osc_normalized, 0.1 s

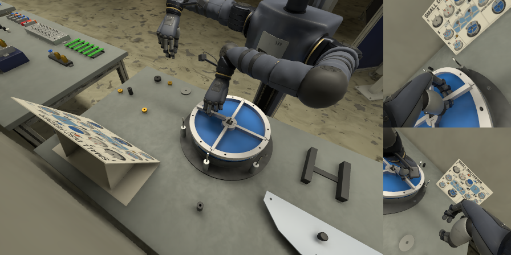R 440 -251 242, 0 0 -100, 87 50 0, 24, tips 15 28 124, 24 66 126, 7 67 126, -10 41 66, -21 39 60. L 449 22 119, -4 7 -100, -93 -37 1, 6, tips 15 -36 124, 24 -57 125, 7 -58 125, -10 -43 56, -22 -42 50. Base. Camera 812 346 641, -38 -47 -80, -79 61 1

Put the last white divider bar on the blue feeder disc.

[0.000, 0.000, 0.000, 0.000, 0.000, 0.000, 0.50, 0.000, 0.000, 0.000, 0.000, 0.000, 0.000, 0.000, 0.000, 0.000, 0.000, 0.000, 0.000, 0.000, 0.000, 0.000, 0.000, 0.003, -0.008, -0.023, -0.006, 0.000, 1.00, 0.000, 0.000, 0.000, 0.000, 0.000, 0.000, 0.000, 0.000, 0.000, 0.000, 0.000, 0.000, 0.000, 0.000, 0.000, 0.000, 0.000, 0.000]
